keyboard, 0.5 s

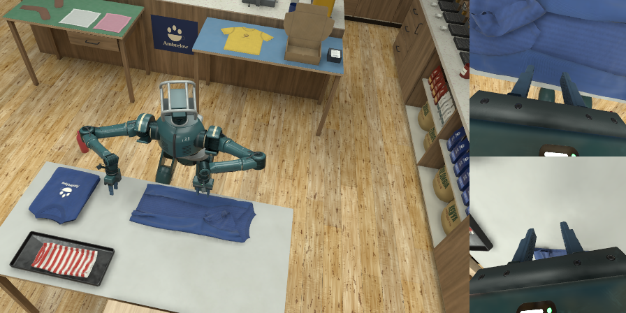R -563 1717 1212, -4 96 -26, 18 26 95, 44. L -57 1703 1201, -1 100 -8, -99 0 17, 48. Base. Camera 2618, 5 75 66, 100 -7 0

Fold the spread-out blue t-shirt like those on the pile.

L> r1 s1 B -18 -42 0.0
